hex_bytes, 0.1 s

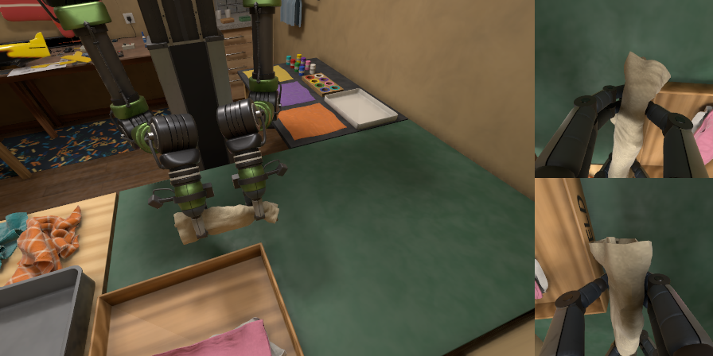R -175 488 337, -1 100 0, -29 -1 96, 0, tips 0 -18 144, 12 -3 145, -12 -2 146. L -49 488 383, 0 100 1, 30 1 -95, 1, tips 0 18 144, 12 -1 145, -12 -1 145. Base. Camera 600, -3 70 72, 100 4 0

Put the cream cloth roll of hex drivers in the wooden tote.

8347CF7FB7FD7FE80DFED8008008008008008008008008007D082B7FC800800800FFF800800800800800800800800800800800800
